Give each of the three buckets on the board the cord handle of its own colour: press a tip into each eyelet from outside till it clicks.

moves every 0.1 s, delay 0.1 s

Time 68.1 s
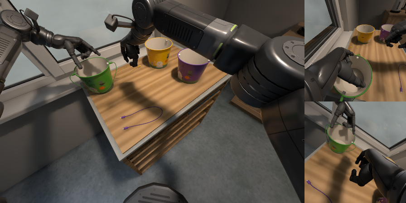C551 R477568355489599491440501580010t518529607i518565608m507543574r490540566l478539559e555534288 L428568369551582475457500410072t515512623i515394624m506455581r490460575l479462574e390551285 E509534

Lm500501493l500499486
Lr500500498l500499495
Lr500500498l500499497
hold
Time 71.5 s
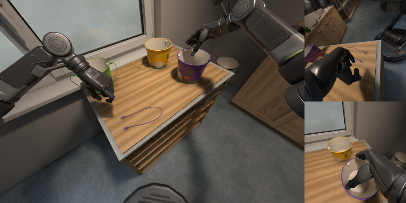C551 R550567386443582503506500600096t515488623i521606624m504607625r488608622l472605602e587544284 L453590320493599489409499542009t518471606i518438607m506456574r490460566l479461559e389560284 E509534

L534522478493533504500m500500501r500500501l500500501
R500497498 L534522478496533504500
R500499498 L531522479497531503500e537508524
L526522483498526502500i500500501e531502519
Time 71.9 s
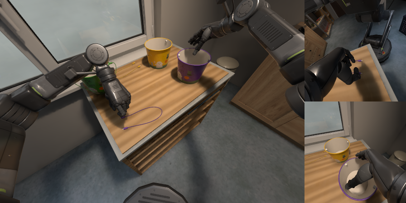C551 R551567386443582504507500600096t515488623i521606624m504607625r488608622l472605602e587544283 L466599312482598486438500578009t517470606i518435607m506457574r490460566l479461560e404564295 E509534

L517519488499517501500e521501512
L510515493500509500500
L504508496500504499500
L501503498
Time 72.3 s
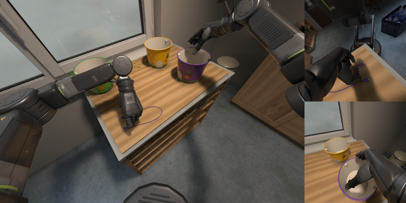C551 R551567386443582504507500600096t515488623i521606624m504607625r488608622l472605602e587544283 L472606307478597489456500590009t517470606i518436608m506457574r490460566l479461560e410565298 E509534

L500500499500500500500
hold
hold
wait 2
R499499497 L499499500
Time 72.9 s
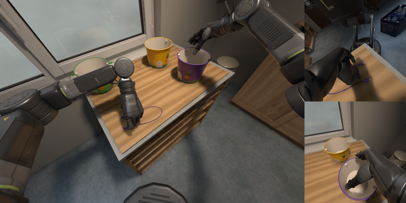C551 R551567386443582504507500600096t515488623i521606624m504607625r488608622l472605602e587544283 L472607307478597489457501590009t517470606i518436608m506457574r490460566l479461560e410565298 E509534

hold
hold
hold
R500502498500498500500 L498501497
R500507497500497500500 L496503494501501500500
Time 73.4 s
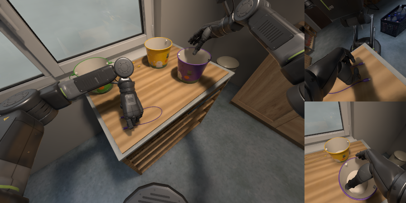C551 R550567386443582504507500600096t515488623i521606624m504607625r488608622l472605602e588544283 L472607307478597489457501590009t517470606i518436608m506457574r490460566l479461560e409565298 E509534

R500515497500496500500 L494507491501502500500
R500520497501495500500 L493510489
R500524497 L494512491500501500500
R500524497500498500500 L497512494500501500500
